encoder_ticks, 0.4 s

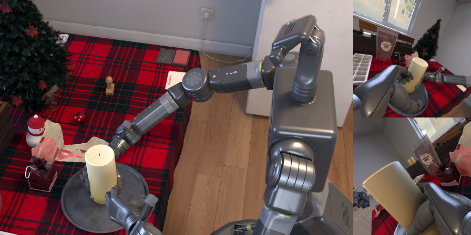R joints 72 5 -109 38 32 41 125, 593 126 91, -30 93 -22, 93 34 14, 87, tips 4 -13 121, 24 90 122, 3 89 122, -18 86 121, -42 81 110. L joints 14 37 7 107 90 -67 20, 465 224 189, -4 -87 -49, -99 11 -11, 60, tips 15 -10 125, 21 -84 126, 4 -84 125, -12 -85 122, -28 -87 109. Torso joints 257. Camera 207 1038 1316, 11 -71 -69, -98 -18 3
2872,2105,803,2484,2415,2514,3469,87,4,-13,121,24,90,122,3,89,122,-18,86,121,-42,81,110,2211,2467,2133,3266,3075,1289,2274,60,15,-10,125,21,-84,126,4,-84,125,-12,-85,122,-28,-87,109,257

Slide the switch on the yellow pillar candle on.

2856,2089,800,2445,2410,2535,3472,72,1,22,125,23,73,121,3,74,118,-16,73,119,-36,70,111,2211,2467,2133,3266,3075,1289,2274,60,15,-9,124,21,-84,126,4,-85,125,-12,-85,122,-28,-87,109,257
